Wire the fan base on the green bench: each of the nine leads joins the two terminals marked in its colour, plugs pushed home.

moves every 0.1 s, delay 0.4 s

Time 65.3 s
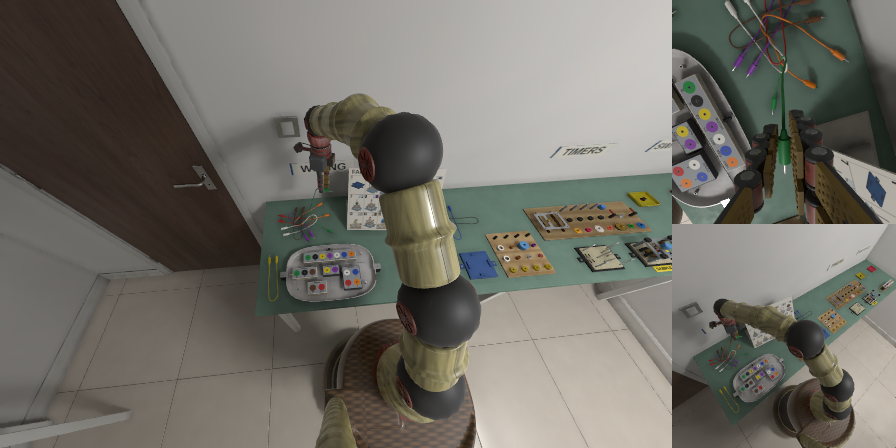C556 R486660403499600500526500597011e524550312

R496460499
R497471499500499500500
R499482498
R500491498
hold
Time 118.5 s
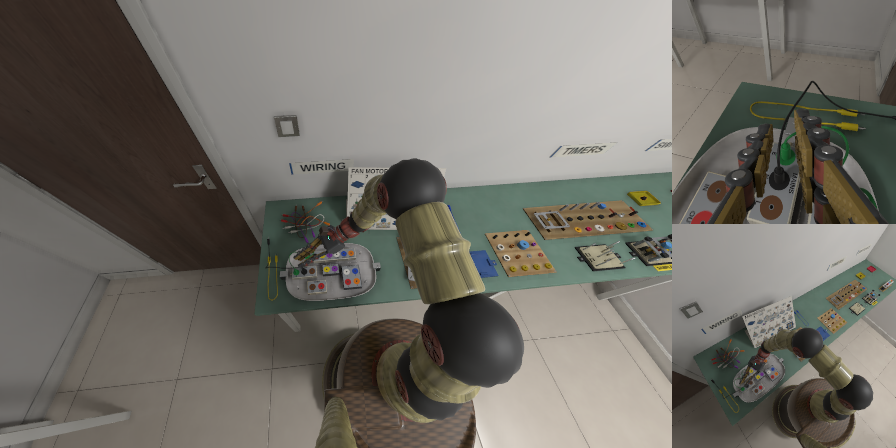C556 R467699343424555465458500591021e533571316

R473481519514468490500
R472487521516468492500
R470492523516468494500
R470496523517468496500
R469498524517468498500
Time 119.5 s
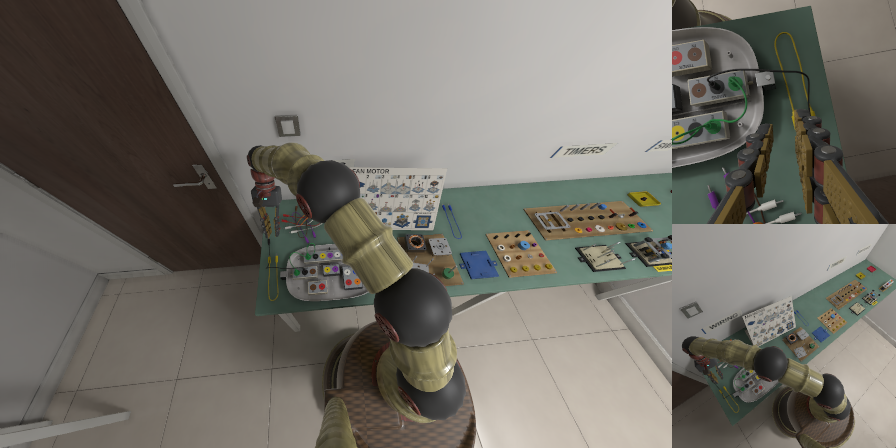C556 R439683365501593462400501498021e499572315

R479500519512475507500
R485502514509481506500
R491505510506487505500
R496508505503493504500
R500509501
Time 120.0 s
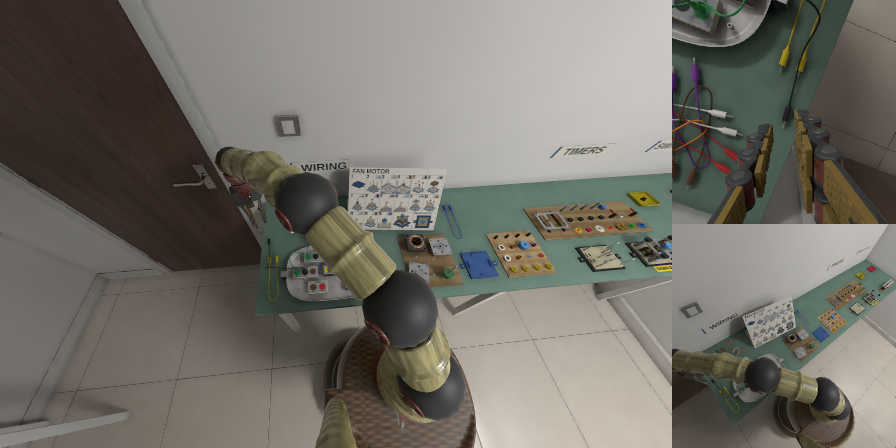C556 R424684377505600492416500446021e490576312

R502506499
hold
hold
hold
hold
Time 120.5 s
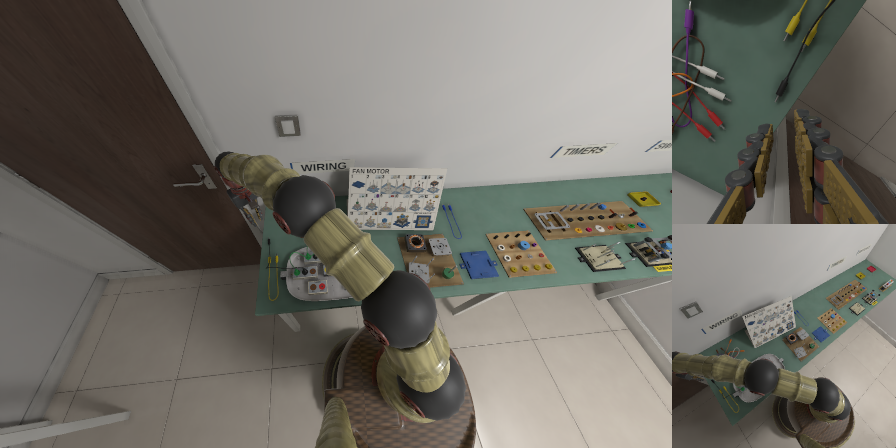C556 R420688381500600499426500433021e489577311

hold
R502503498500502500500
R503510496500506500500
R504523494500511500500
R505533492501516500500
R507543490501520500500
R507546490500522500500
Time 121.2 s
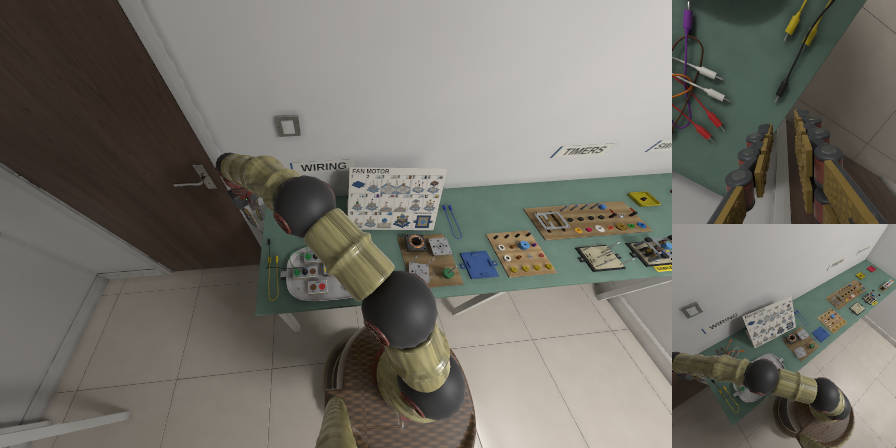C556 R420688381500600500425500434021e489577311

R507543491500519500500
R505537493500515501500
R503530495501509501500
R503525497
R501517499500501500500
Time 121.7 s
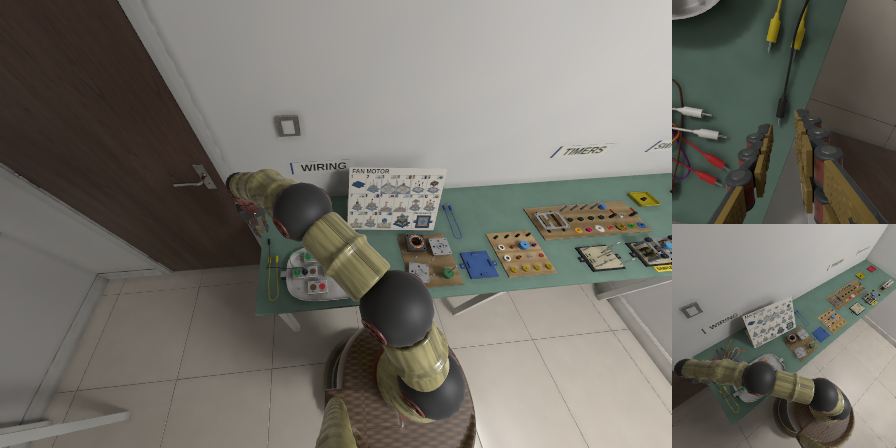C556 R422707378500600500409500458021e487584313

R501511499
R501505499
hold
hold
hold
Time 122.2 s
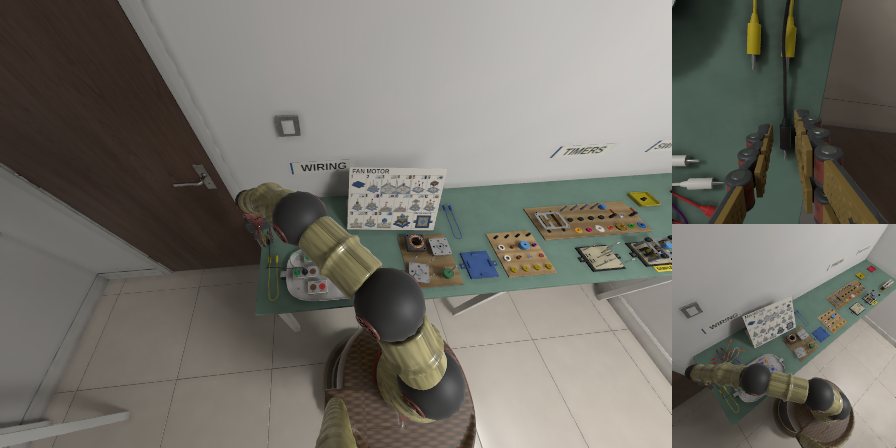C556 R424723376500600500404500472021e484591315

R501500498
R501503498
R502504498
R502503498
R501501498
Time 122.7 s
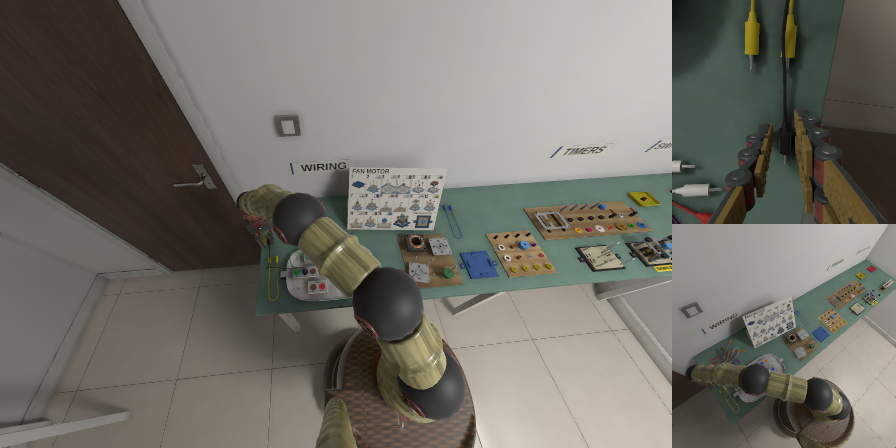C556 R424725376500600500404500472021e484593315

hold
hold
hold
R501498499500500500489
hold
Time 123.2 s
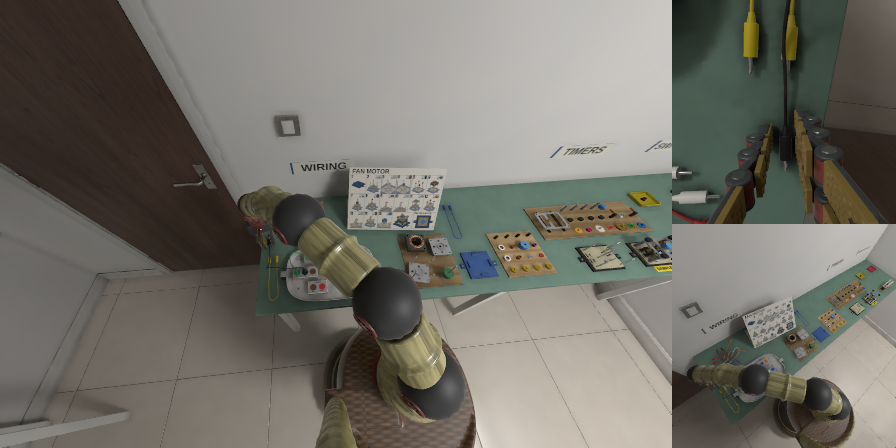C556 R424727375500600500404500472021e484594315

hold
hold
hold
hold
hold
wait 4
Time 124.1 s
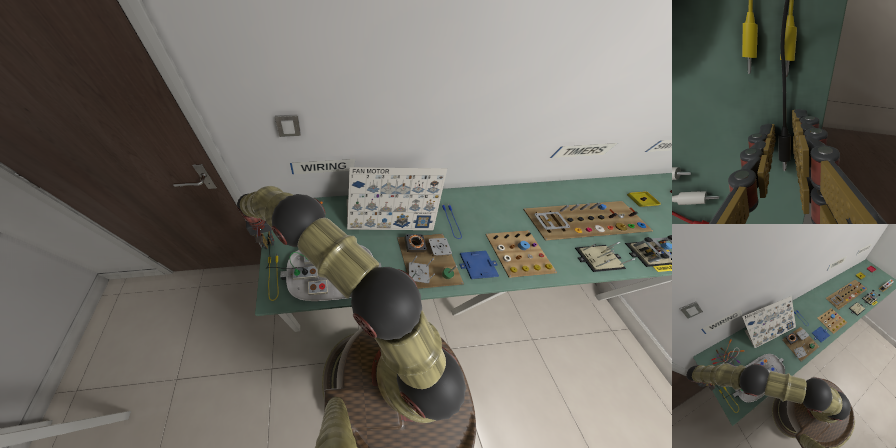C556 R424727375500600500404500472014e484594315

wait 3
R502495499
R502490499
R501482499
R501475499
R501475499
R502482498
R501489499
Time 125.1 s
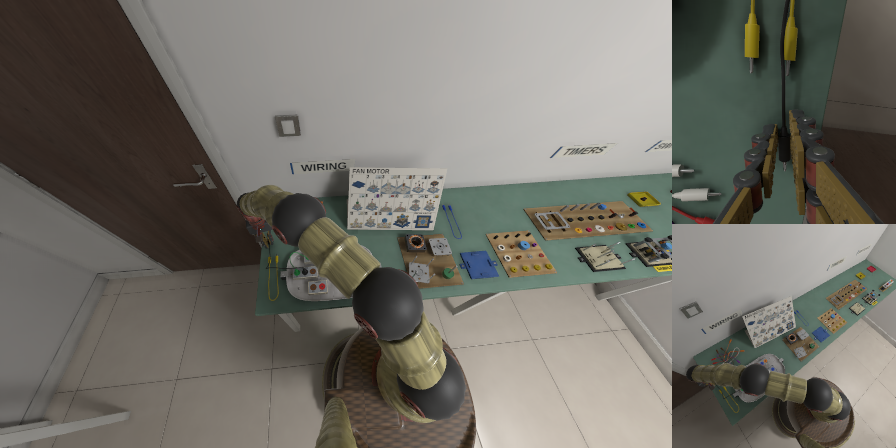C556 R424725375500600500404500472012e484593315

hold
Re498508500
hold
hold
hold
